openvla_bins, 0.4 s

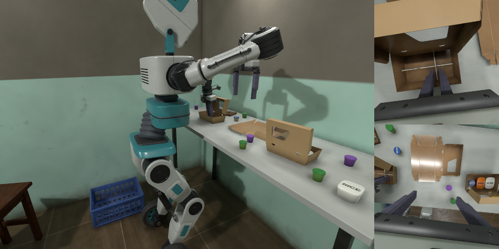R 293 -154 959, 1 95 31, 41 28 -87, 128. L 165 -47 1298, 17 91 38, 45 27 -85, 16. Base. Camera 390, -1 -95 -31

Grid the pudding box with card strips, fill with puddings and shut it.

128 128 128 128 128 128 255 127 99 118 128 133 130 32 128 128 128
